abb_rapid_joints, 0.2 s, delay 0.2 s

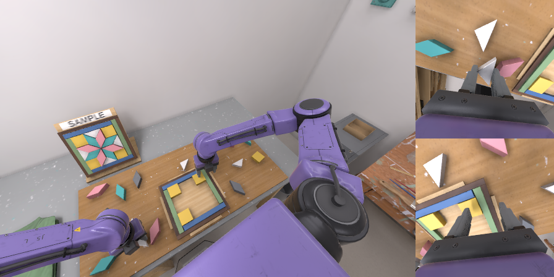R joints 87 60 68 121 -81 -82 -79, 403 -218 73, 0 0 -100, -24 -97 0, 63. L joints 108 35 45 134 -87 -65 -59, 305 126 73, 0 0 -100, 11 -99 0, 33. Torso joints 809. Base. Camera 114 -40 720, 54 -35 -77, -54 -84 0
T_ROB_R: MoveAbsJ [87.2,60.3,67.6,120.7,-81.2,-82.2,-79.2], vmax, fine, tool0;
T_ROB_R: g_MoveTo 62.9;
T_ROB_L: MoveAbsJ [107.5,35.2,44.5,134.0,-87.3,-64.5,-58.6], vmax, fine, tool0;
T_ROB_L: g_MoveTo 33.0;
Set_torso [808.9];
Set_base [0.0,0.0,0.0];

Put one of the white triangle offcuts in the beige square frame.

T_ROB_R: MoveAbsJ [88.9,77.2,65.4,123.6,-82.1,-81.2,-74.0], vmax, fine, tool0;
T_ROB_L: MoveAbsJ [105.1,22.0,51.8,122.8,-77.5,-65.1,-38.0], vmax, fine, tool0;
T_ROB_L: g_MoveTo 0.0;
Set_base [0.1,0.0,0.0];
